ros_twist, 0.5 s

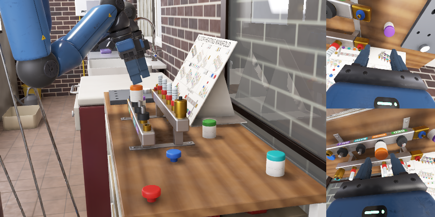R 372 34 1064, 27 0 -96, 0 100 0, 54. L 429 257 1043, 26 0 -97, 0 100 0, 58. Base. Camera 245 -1114 1261, 17 95 -25, 98 -19 -2

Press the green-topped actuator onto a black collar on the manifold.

right_twist: {linear: {x: 0.092, y: -0.140, z: 0.040}, angular: {x: 0.00, y: -0.03, z: 0.01}}
right_gripper: {position: 0.058}
left_twist: {linear: {x: 0.058, y: -0.143, z: 0.067}, angular: {x: 0.00, y: 0.00, z: -0.44}}
left_gripper: {position: 0.058}
cmd_vel: {linear: {x: 0.000, y: 0.000}, angular: {z: 0.000}}
